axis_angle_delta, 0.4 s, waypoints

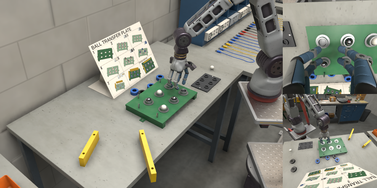R 772 62 98, 0 1 -100, 60 80 0, 42, tips 18 -29 147, 18 29 147, -18 29 146, -18 -29 147. Base. Camera 925 1269 892, 2 -81 -58, -100 -3 1

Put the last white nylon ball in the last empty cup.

position: -8.5 -12.3 0.0; rotation: -0.82 0.56 -0.10 0.3; gripper: 4.2; thumb: 0.0 0.0 0.0; index: 0.0 0.1 0.0; middle: 0.0 0.0 0.0; ring: 0.0 0.0 0.0
base: 0.0 0.0 0.0
